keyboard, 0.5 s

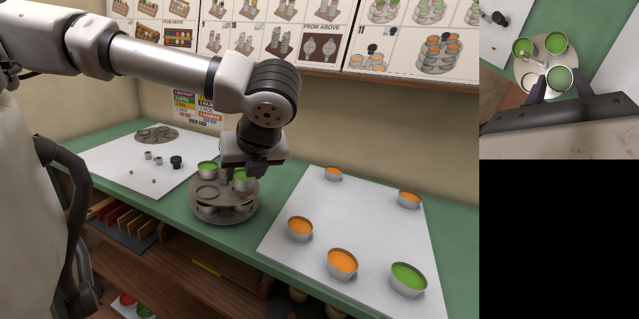R 22 252 404, -10 85 52, 98 0 19, 51. Camera 364, 2 48 88, 100 -5 0

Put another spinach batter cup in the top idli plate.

> a1 f8 x10
